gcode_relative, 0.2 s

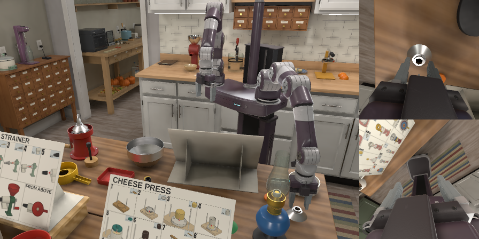R 284 -36 1106, 0 0 -100, 0 -100 0, 94. L 374 577 834, -1 0 -100, 63 -77 0, 47. Base. Camera 1285 940 1588, -59 -70 -40, -76 65 -1

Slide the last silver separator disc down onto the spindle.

T2 G91 G1 X-1.1 Y-0.2 Z-11.5 A-0.1 B-0.4 C-0.7 S46.7
